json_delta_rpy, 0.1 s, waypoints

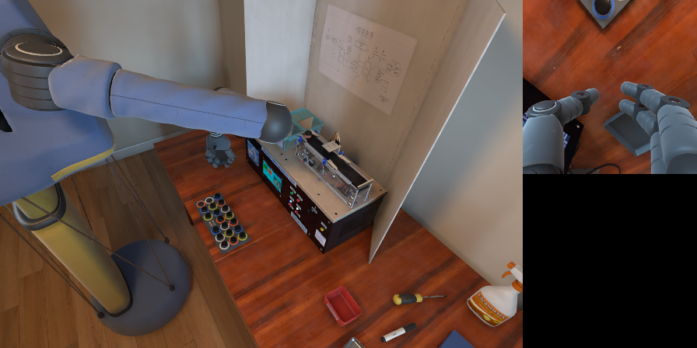R 572 -114 108, 4 1 -100, -62 79 -1, 31, tips 0 -27 176, 15 26 178, -15 26 178. Base. Camera 92 -1060 1077, 43 56 -71, 80 -60 1

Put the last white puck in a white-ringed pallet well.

{"arm": {"position": {"x": 19.9, "y": 23.1, "z": 6.5}, "rotation": {"roll": -0.3, "pitch": 1.8, "yaw": -2.0}, "thumb": {"thumb_x": 0.0, "thumb_y": 0.7, "thumb_z": 0.0}, "index": {"index_x": 0.0, "index_y": -1.5, "index_z": 0.1}, "middle": {"middle_x": 0.0, "middle_y": 0.1, "middle_z": -0.1}}}
